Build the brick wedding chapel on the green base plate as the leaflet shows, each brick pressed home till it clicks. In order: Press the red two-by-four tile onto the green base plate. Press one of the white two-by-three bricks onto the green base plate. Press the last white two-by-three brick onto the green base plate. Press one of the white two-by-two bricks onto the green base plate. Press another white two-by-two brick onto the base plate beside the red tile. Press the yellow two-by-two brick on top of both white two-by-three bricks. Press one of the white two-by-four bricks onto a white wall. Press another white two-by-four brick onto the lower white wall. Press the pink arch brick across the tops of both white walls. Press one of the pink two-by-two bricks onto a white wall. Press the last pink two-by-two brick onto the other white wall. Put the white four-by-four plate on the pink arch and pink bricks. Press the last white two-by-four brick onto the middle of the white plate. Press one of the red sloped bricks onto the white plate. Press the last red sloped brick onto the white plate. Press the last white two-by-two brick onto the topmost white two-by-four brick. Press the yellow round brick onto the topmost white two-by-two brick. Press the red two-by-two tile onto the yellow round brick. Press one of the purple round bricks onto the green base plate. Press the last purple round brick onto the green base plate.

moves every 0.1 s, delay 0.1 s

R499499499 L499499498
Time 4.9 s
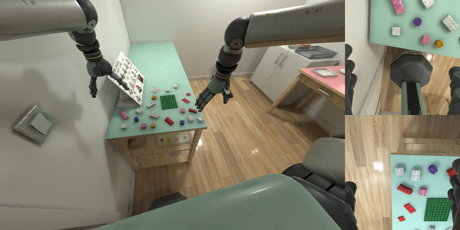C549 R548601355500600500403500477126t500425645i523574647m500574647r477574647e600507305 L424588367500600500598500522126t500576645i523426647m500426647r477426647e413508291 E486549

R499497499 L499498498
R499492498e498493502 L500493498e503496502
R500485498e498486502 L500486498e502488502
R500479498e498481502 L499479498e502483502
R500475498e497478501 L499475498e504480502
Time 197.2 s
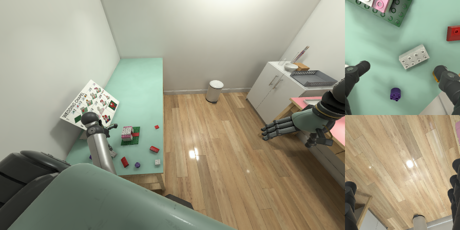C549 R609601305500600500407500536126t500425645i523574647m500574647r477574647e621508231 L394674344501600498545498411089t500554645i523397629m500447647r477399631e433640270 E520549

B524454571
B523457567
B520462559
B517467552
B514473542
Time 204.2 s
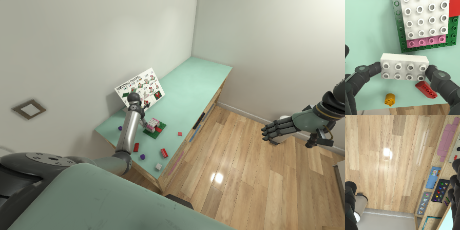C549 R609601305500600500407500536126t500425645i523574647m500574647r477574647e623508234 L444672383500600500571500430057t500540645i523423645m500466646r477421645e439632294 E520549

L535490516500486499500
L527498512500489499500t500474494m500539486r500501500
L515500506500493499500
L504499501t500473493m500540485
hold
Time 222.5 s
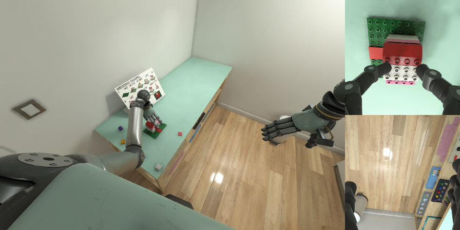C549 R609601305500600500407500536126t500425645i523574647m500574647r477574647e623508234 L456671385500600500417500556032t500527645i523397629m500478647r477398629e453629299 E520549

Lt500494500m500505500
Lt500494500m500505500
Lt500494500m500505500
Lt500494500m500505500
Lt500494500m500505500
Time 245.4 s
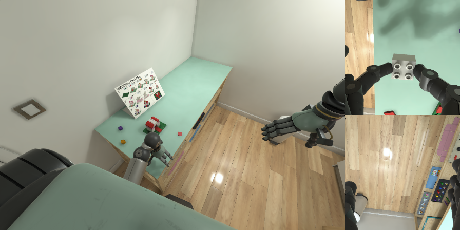C549 R609601305500600500407500536126t500425645i523574647m500574647r477574647e623508235 L477682325506599511414500551025t500523644i523422645m500480646r477422645e443638235 E520549

L497485537516500495500
L496485541515500496500
L494485545509500499500
L492485547503500501500
L490487547495501504500
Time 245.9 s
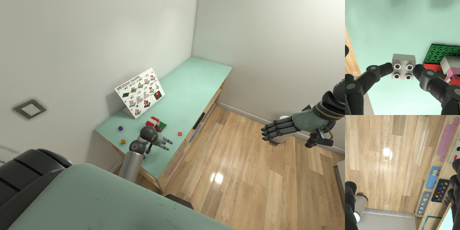C549 R609601305500600500407500536126t500425645i523574647m500574647r477574647e624508235 L476673348514592536414493551025t500523644i523422645m500480646r477422645e443640245 E520549

L489489545489501506500
L488491541485500506500
L485493538484500506500
L483495539484501505500
L481498539485501504500
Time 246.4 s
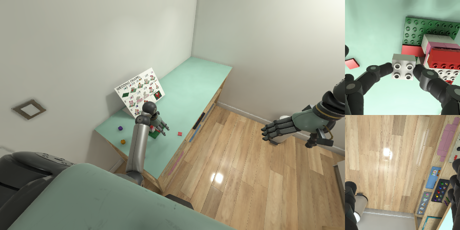C549 R609601305500600500407500536126t500425645i523574647m500574647r477574647e623508234 L470669371505599516415496553025t500523644i523422645m500481646r477422645e455637278 E520549

L481500535490500502500
L484502526495500501500
L490501514
hold
hold
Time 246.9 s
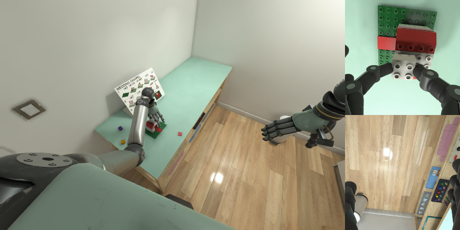C549 R609601305500600500407500536126t500425645i523574647m500574647r477574647e624508233 L463669387501600499416502554025t500523644i523422645m500480646r477422645e453628300 E520549

hold
hold
hold
L499502500500501499500
L499504500499502499500
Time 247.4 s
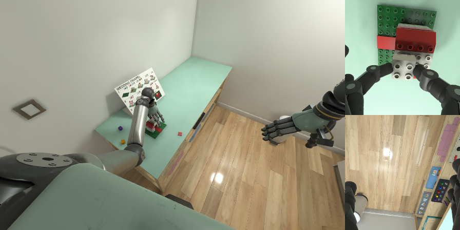C549 R609601305500600500407500536126t500425645i523574647m500574647r477574647e623508234 L463669387501600499416501554025t500523644i523422645m500480646r477422645e453628300 E520549

L499505499
L499506499
L499504499
L499501499
hold
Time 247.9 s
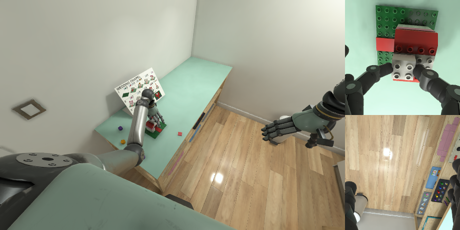C549 R609601305500600500407500536126t500425645i523574647m500574647r477574647e623508234 L463672388502600498417502556025t500523644i523422645m500480646r477422645e453628301 E520549

hold
L499503499
L499506498
L499509497
L499512497
L498512497
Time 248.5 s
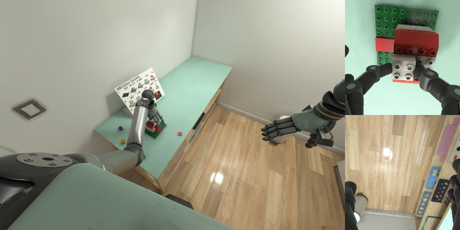C549 R609601305500600500407500536126t500425645i523574647m500574647r477574647e623508234 L463673388502600499417502556025t500523644i523422645m500480646r477422645e452628301 E520549

L498514496498500500500
L499515496
L498513497
L498509497
L498505498499500499500
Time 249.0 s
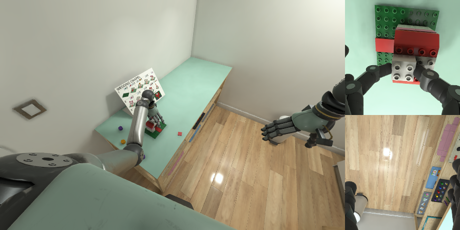C549 R609601305500600501407500536126t500425645i523574647m500574647r477574647e623508235 L462674389502600499417502556024t500523643i523422645m500481645r477422645e452628302 E520549

L499503499
L499501499500500500500
hold
hold
L499501499t500481494m500528488
Lt500494498m500510497
